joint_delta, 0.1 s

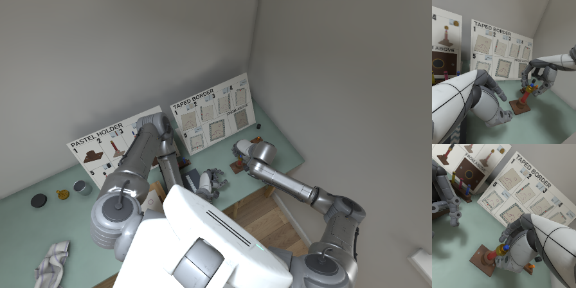R joints 40 33 -67 110 31 -59 30, 552 -2 111, 0 -2 -100, 62 79 -1, 31, tips 15 27 134, 26 74 135, 6 75 135, -11 44 71. L joints 67 25 -140 124 -13 -106 -150, 431 53 112, 49 -58 -64, -76 -64 0, 13, tips 15 -30 134, 17 -71 136, 7 -47 80, -11 -43 71. Torso joints 822. Base. Camera 57 -23 1139, 46 13 -88, 28 -96 0

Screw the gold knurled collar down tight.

R617549429457805634168499t500500500i500500500m500500500r500500500 L500500500500500500500499t500500500i500500500m500501499r500500500 B500500500
